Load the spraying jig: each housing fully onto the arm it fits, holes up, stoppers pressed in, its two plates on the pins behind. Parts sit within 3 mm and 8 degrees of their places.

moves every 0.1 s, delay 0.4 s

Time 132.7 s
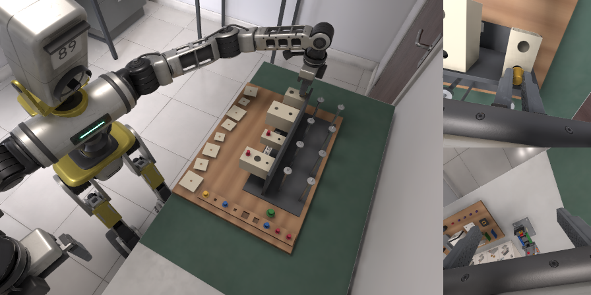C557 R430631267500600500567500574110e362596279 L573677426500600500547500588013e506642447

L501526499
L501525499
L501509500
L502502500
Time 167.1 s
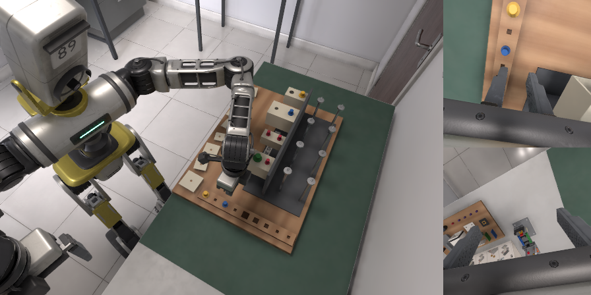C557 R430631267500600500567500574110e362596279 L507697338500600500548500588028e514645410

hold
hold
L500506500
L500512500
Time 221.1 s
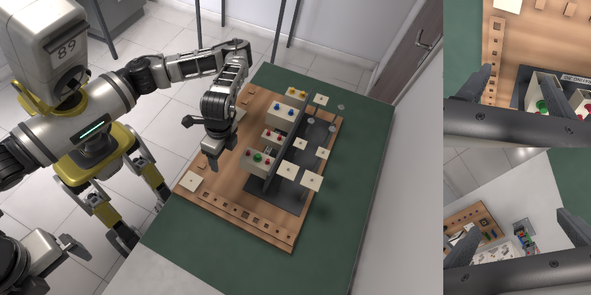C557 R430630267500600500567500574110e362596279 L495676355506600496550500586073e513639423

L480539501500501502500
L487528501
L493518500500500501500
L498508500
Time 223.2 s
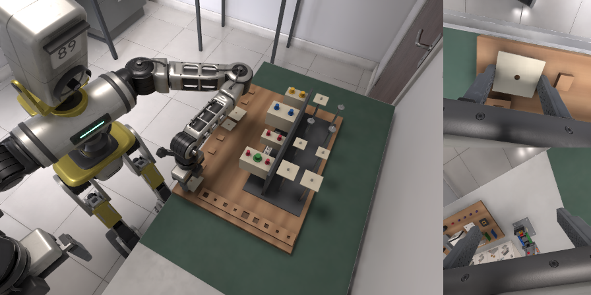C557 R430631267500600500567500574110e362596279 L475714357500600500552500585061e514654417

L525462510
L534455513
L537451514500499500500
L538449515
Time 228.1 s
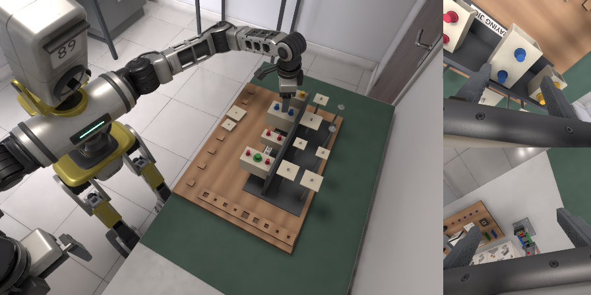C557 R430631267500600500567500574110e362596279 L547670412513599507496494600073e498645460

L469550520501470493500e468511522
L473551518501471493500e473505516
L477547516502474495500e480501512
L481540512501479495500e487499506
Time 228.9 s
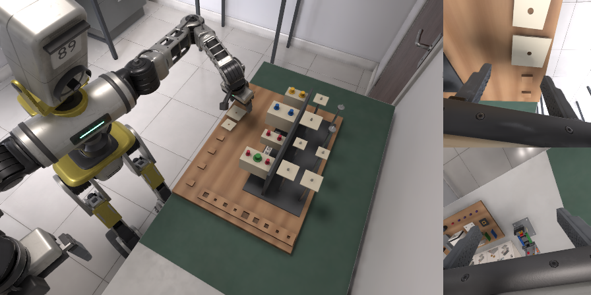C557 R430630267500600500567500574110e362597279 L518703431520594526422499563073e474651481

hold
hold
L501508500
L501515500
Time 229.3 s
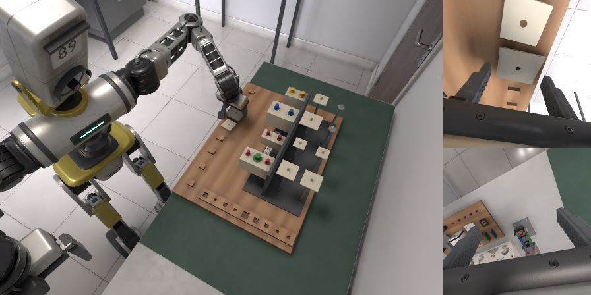C557 R430631267500600500567500574110e362597279 L516709432520594528418500558073e473651481

L500512500
hold
hold
hold
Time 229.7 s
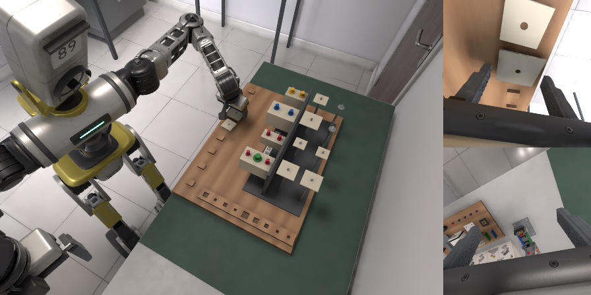C557 R430631267500600500567500574110e362597279 L516712432520594528418500557073e473651481

L500500500500500500483
hold
hold
hold
L500496500
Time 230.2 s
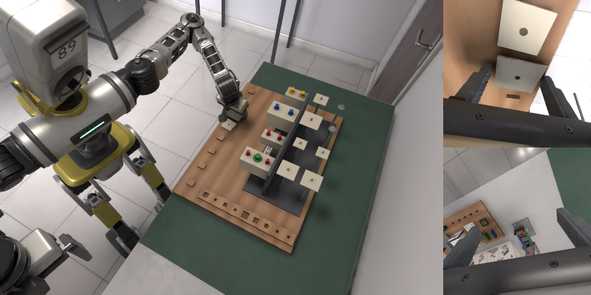C557 R430631267500600500567500574110e362597279 L516713432520594528418500557073e473651481

L500488500500500500493
L504476498500504500500
L512464493500512500500
L519453488500519501500
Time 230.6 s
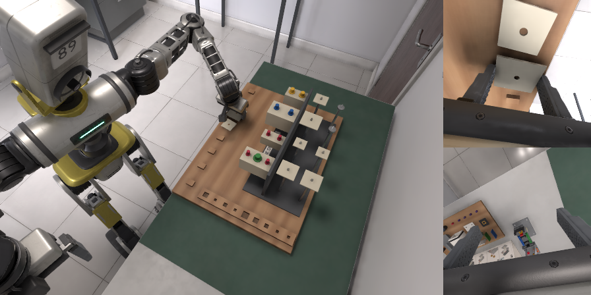C557 R430631267500600500567500574110e362597279 L516713432520594528418500557061e473651481

L523445485500523501500e517502490
L526442484500525500500e521501488
L529443482500526499500
L536452478501526499500
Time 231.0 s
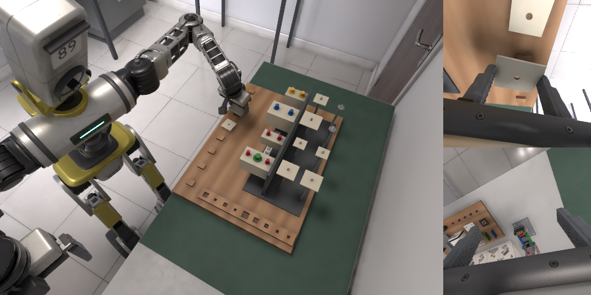C557 R430630267500600500567500574110e362597279 L520698429524594524428500570061e475651480

L546465472501526500500
L553479467500526500500
L556492465500526499500
L557499465500526499500
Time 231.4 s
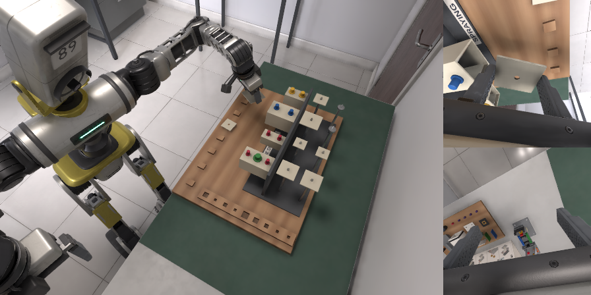C557 R430630267500600500567500574110e362597279 L533675422531594514460500591061e485649473

L558501465500526499500e526490464
L558501465500526499500e525489460
L557501466500526498500e523490457
L552503468500524498500e521492453
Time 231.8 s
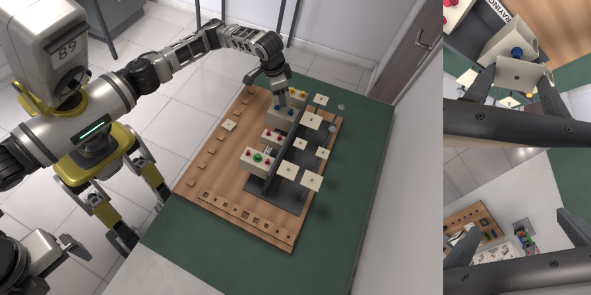C557 R430630267500600500567500574110e362597279 L556669407533594501497500600061e499645460

L545506473500521499500e516494453
L534509480500515499500e512496460
L522512488500508499500
L512511494
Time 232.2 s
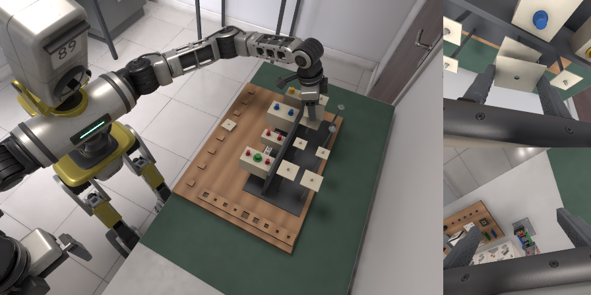C557 R430630267500600500567500574110e362596279 L580669392531594488535500594061e509641441

hold
L501502500
hold
hold
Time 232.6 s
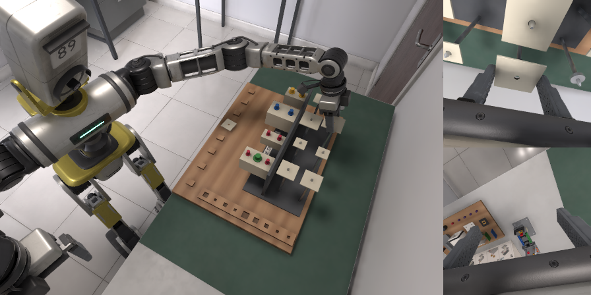C557 R430631267500600500567500574110e362596279 L590673386529594484548500588061e512640428

hold
L500504500
L500508500500500499500
L501512500
L501512500
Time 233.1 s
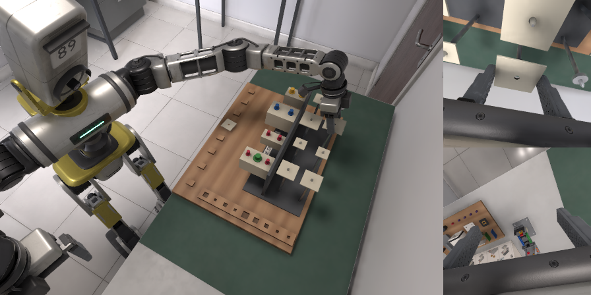C557 R430631267500600500567500574110e362596279 L590674386530594484548500588061e512640428

L500508500
L500503500
hold
hold
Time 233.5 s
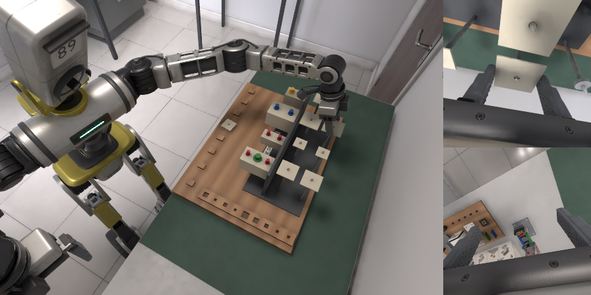C557 R430631267500600500567500574110e362596279 L590678386531594484548499588061e512642429

L500501500500500500512
hold
hold
hold
L500499500
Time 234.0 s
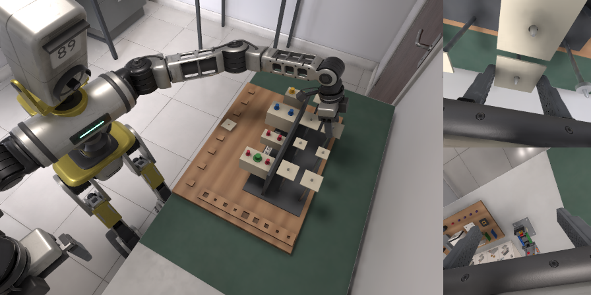C557 R430631267500600500567500574110e362596279 L590679386531594484548500588064e512643430

hold
L500494500
L500485500
L490480503500505500500
L471482510499513500500
L455484517497521500500
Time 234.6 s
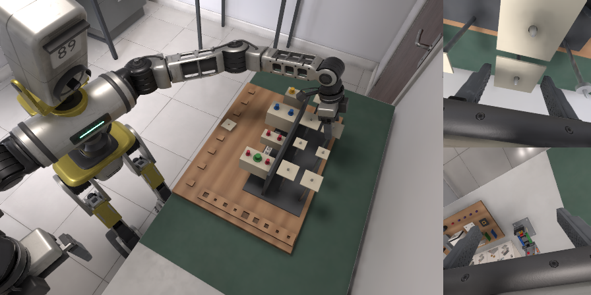C557 R430631267500600500567500574110e362596279 L590678386531594484548500588073e512642430

L446485521497527500500
L441488522497531500500
L438491523496532500500
L437496524496531500500
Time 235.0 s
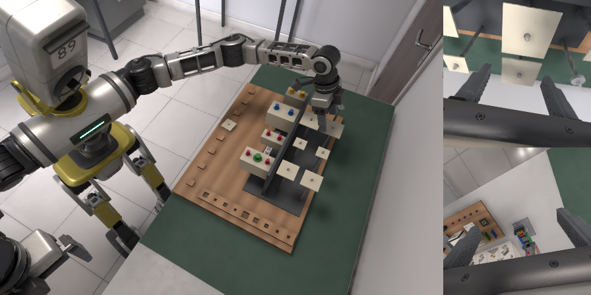C557 R430631267500600500567500574110e362596279 L580670390528593477562501578073e509642442

L436501524497531500500
L438510523497532500500e463510537
Re501503500 L442522522496532500500e462513532
L449535520496531500500
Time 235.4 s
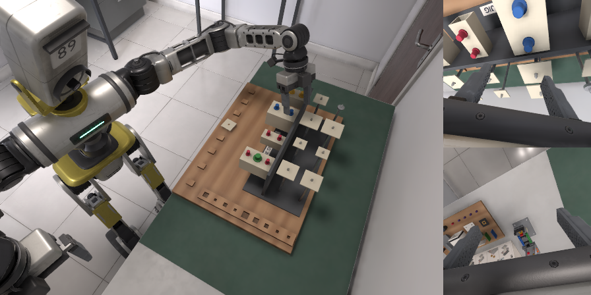C557 R430630267500600500567500574110e362596279 L554666400515591462590503543073e496646463

L456545516496531500500
L461552514497531500500
L465553514497531500500e479505510
L469549513497528500500e484506507
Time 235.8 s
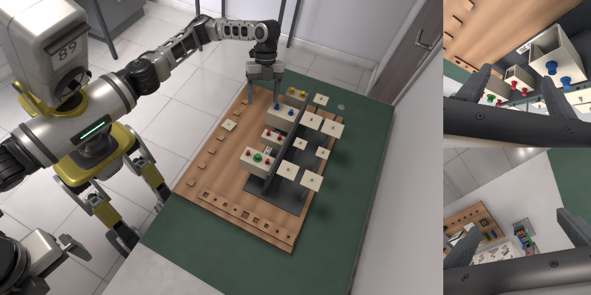C557 R430630267500600500567500574110e363597279 L529675409497589455600502498073e479650478

L474542511497524500500
L481534508498518499500
L488526506500510500500
L494515503
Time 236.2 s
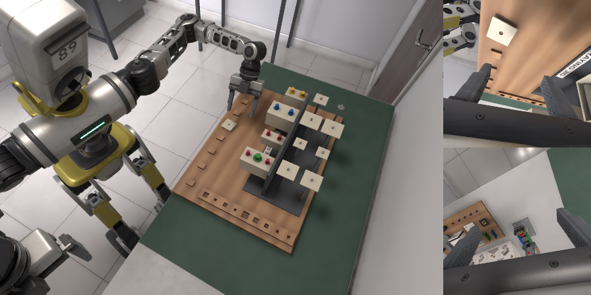C557 R430630267500600500567500574110e363597279 L514697415477587457589501455073e469653483

L499506501
L500501500
hold
L500500500
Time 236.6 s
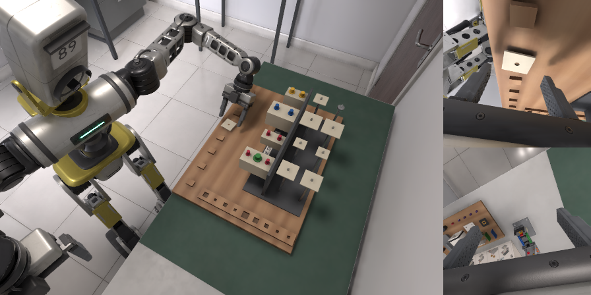C557 R430631267500600500567500574110e362597279 L508708417470586460580500440073e468652483

L500505500500500499483
L500513500
L499514501
L500508501500501500500
hold
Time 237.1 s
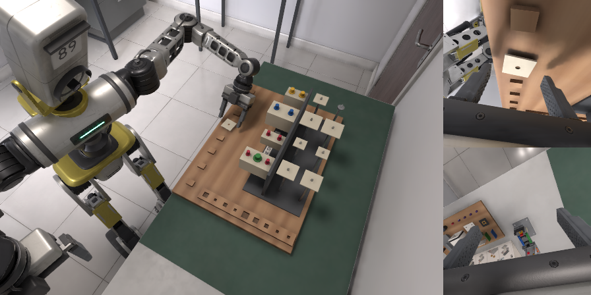C557 R430631267500600500567500574110e362597279 L508710417470587460580500441073e468652483

hold
hold
hold
hold
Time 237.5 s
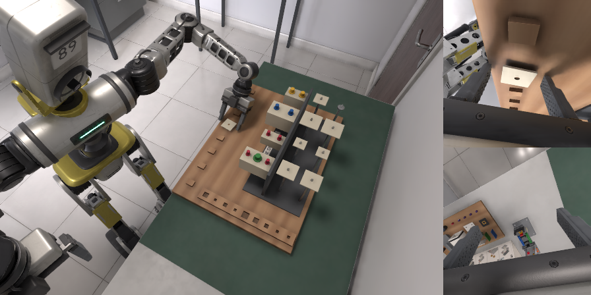C557 R430631267500600500567500574110e362597279 L508713418470587460580500440056e468652483

L500500500500500500483
hold
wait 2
L500495500500500500493
L500488500
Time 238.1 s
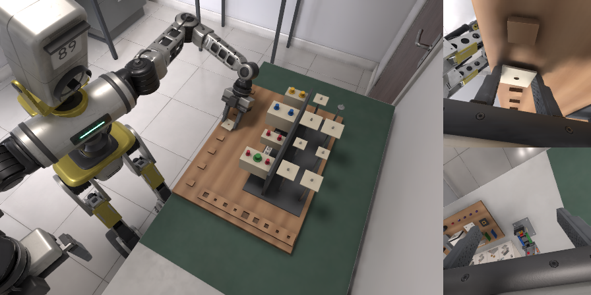C557 R430631267500600500567500574110e362597279 L508713418470587460580500440044e468652483

L506476499500495500500
L516463499500486500500
L526452500500478500500e499504500
L531445500499473500500
L536442500499470500500
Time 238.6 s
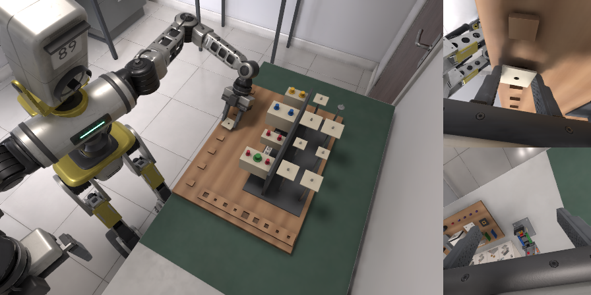C557 R430631267500600500567500574110e362597279 L508710418471587460580500440044e468652484

L539443499500470501500
L547452497500470501500
L558466496500469500500
L566481495500469499500
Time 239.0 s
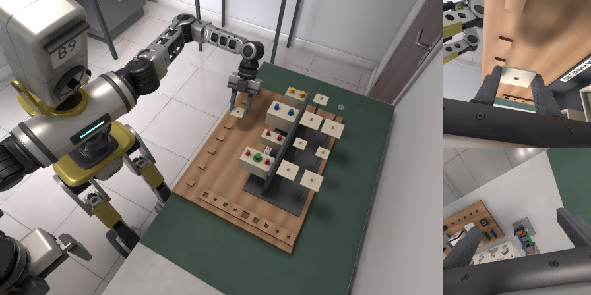C557 R430630267500600500567500574110e362597279 L520688418486587452596499471044e469652483

L570492494500469499500
L572499493500469500500
L573502493500469499500
L572502492501469499500
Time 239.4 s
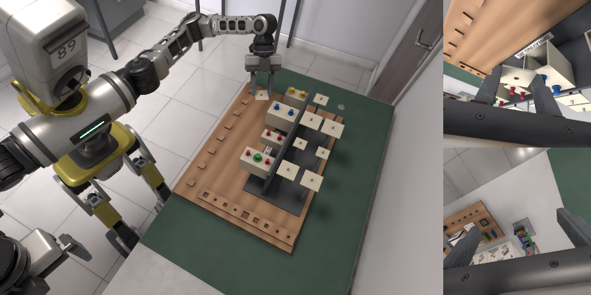C557 R430631267500600500567500574110e362597279 L542670417508587451599500516044e481649476

L570501491501469499500
L565503491501472499500
L557506493501475499500e526489451
L542509495501482499500
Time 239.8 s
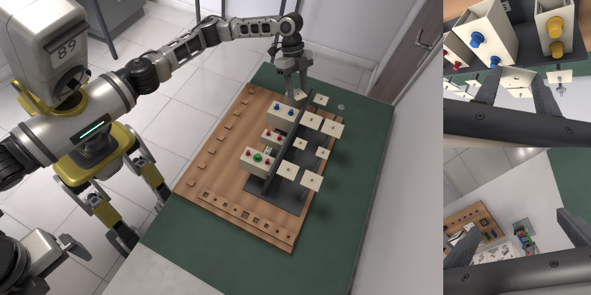C557 R430631267500600500567500574110e362597279 L572669414528587459582501558044e497646462

L527511497501490498500
L514512499501495499500
L506507500
hold
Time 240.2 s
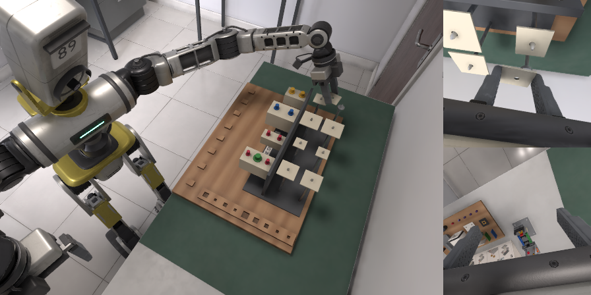C557 R430631267500600500567500574110e362597279 L598670410541587473553501585044e509642442

hold
hold
L500504501500501499500
L500508500
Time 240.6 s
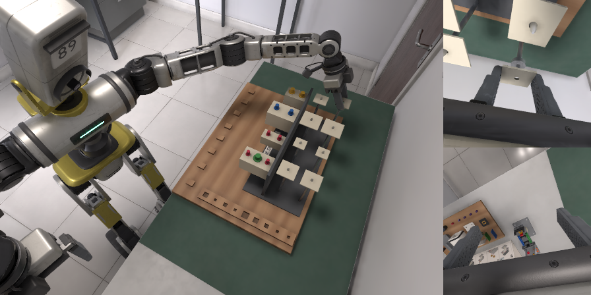C557 R430630267500600500567500574110e362597279 L603674410544587476547500588044e510643438

L500512500
L500513500
L500509500
hold
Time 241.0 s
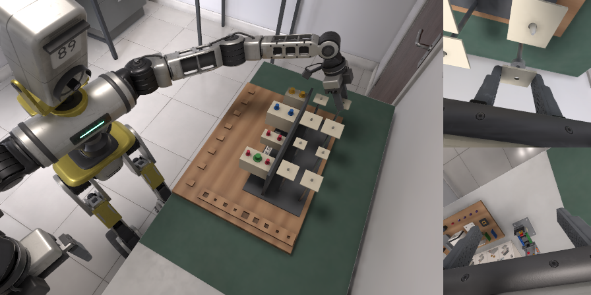C557 R430631267500600500567500574110e362597279 L603675410545586476548499588044e510644439

hold
hold
L500501500501500500515
hold
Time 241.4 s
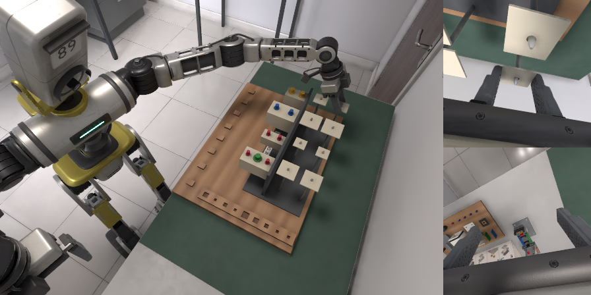C557 R430630267500600500567500574110e362597279 L603679410545586476548499588044e510645440

hold
hold
hold
L500499500
L500494500
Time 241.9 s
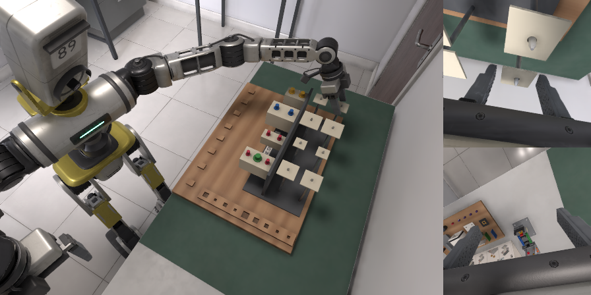C557 R430631267500600500567500574110e362597279 L603679410545586477548499588059e510645440

L500485500
L491480505
L476482512
L464485521
L458484523
L456484523
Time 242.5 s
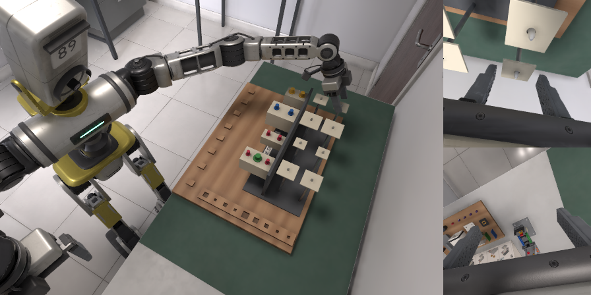C557 R430631267500600500567500574110e362597279 L602674410545586477548499588059e509644441

L456484523
L456484524
L456483524
L458485523e473508525
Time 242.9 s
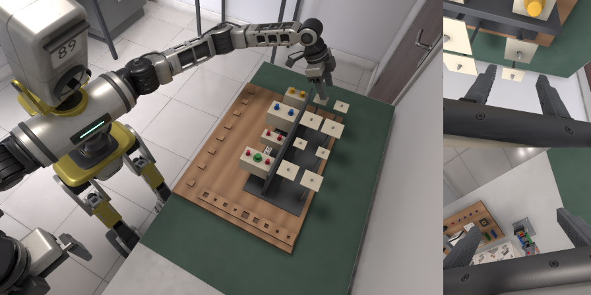C557 R430631267500600500567500574110e362597279 L585667419545586477548498588059e499646460

L462486521e476509520
L469489516e480508514
L477492512e486506508
L486495507
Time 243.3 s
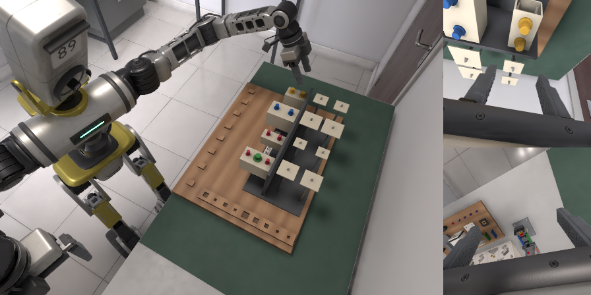C557 R430631267500600500567500574110e362597279 L566660430545586477548498588059e486648473

L494498503
hold
hold
hold
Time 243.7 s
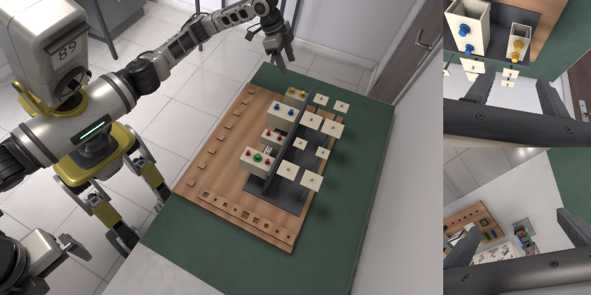C557 R430630267500600500567500574110e363597279 L556656435545586477548498588059e480651477

hold
hold
hold
hold
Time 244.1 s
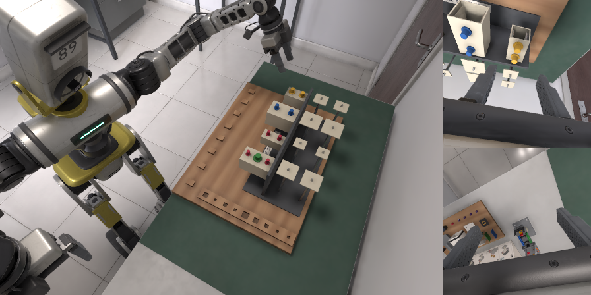C557 R430631267500600500567500574110e363597279 L555656435545586477548499588059e480651477

hold
hold
hold
hold
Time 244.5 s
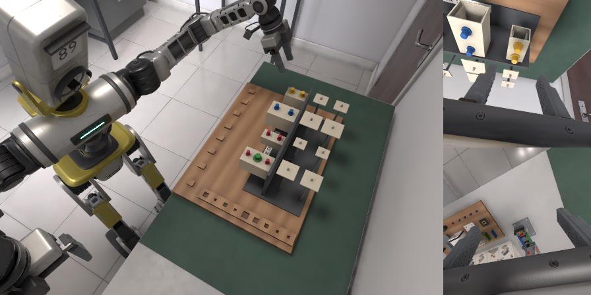C557 R430631267500600500567500574110e363597279 L555656435545586477548499588059e480651477

done
